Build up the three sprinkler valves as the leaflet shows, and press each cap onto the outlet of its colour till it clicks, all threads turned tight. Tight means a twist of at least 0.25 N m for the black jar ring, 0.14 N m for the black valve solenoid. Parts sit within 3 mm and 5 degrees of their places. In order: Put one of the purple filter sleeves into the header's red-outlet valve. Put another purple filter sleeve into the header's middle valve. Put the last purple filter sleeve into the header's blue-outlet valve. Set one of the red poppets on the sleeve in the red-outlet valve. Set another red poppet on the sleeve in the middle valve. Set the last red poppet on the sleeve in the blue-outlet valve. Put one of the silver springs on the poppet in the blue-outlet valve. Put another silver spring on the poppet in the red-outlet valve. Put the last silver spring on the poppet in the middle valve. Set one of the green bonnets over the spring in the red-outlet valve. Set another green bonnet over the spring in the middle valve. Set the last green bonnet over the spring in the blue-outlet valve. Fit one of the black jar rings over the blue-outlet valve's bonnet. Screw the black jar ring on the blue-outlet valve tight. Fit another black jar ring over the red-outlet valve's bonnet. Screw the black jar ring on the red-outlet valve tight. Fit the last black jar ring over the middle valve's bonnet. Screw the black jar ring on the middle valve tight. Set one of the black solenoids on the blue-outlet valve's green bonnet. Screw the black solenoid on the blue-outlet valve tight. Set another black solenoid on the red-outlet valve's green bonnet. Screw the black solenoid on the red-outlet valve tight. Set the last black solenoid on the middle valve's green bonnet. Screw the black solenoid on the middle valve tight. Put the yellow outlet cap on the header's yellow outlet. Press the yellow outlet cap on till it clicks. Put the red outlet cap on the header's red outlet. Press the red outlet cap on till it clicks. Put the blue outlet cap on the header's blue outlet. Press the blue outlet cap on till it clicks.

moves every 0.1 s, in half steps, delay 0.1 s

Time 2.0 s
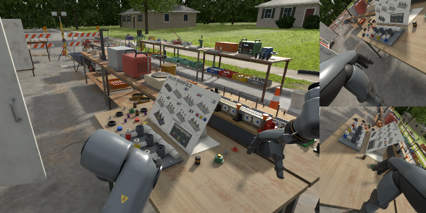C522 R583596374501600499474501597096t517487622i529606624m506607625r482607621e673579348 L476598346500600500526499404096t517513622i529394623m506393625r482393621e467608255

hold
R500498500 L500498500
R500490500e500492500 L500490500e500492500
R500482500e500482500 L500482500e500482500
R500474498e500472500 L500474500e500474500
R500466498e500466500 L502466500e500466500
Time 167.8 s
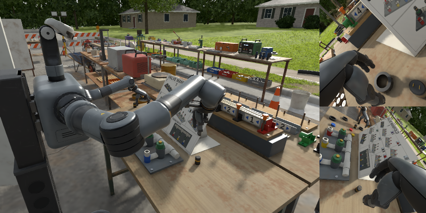C522 R541601436499600500499500600046t517516624i526578625m506578625r487540567e479558352 L463649619499600500403499477071t517497624i528410625m506409625r487460567e373612557

L510528490
L508538490498500500500
L505540495
L502534500
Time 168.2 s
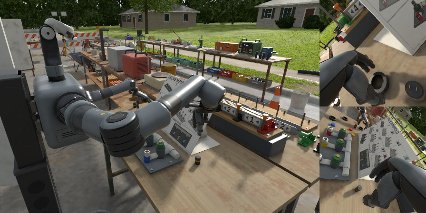C522 R541601436499600500499500600046t517516624i526578625m506578625r487540567e479558352 L465656617499600499403499477071t517497624i528410625m506409625r487460567e375614556

L500526500
L500514500
hold
hold
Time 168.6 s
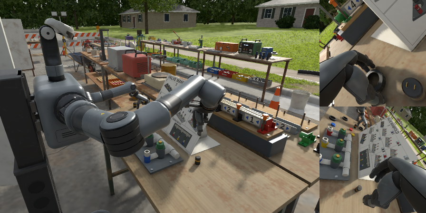C522 R541601436499600500499500600046t517516624i526578625m506578625r487540567e479558352 L465660617499600499403499477071t517497624i528410625m506409625r487460567e375615555

hold
L500502500
L500504502
hold
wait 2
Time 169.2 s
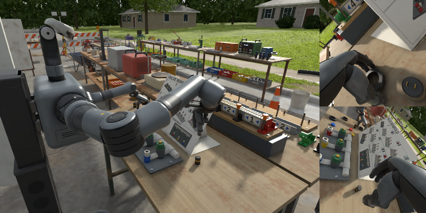C522 R541601436499600500499500600046t517516624i526578625m506578625r487540567e479558352 L465661617499600499403499477071t517497624i528410625m506409625r487460567e375615555

Lt500495500i500505500m500505500
hold
Li500505500m500505500
Lt500496500i500505500m500505500
Lt500496500i500505500m500505500
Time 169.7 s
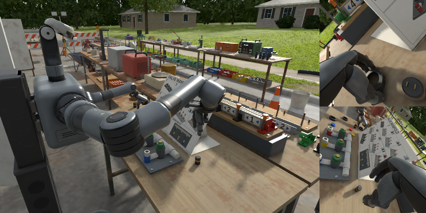C522 R541601436499600500499500600046t517516624i526578625m506578625r487540567e479558352 L465661617499600499403499477061t517492624i527415625m506415625r487460567e375615555

Lt500496500i500505500m500505500
Lt500496500i500505500m500505500
Lt500501500i500505500m500505500
Lt500495500i500502500m500502499
Lt501484498i500505499m500506498r500500498
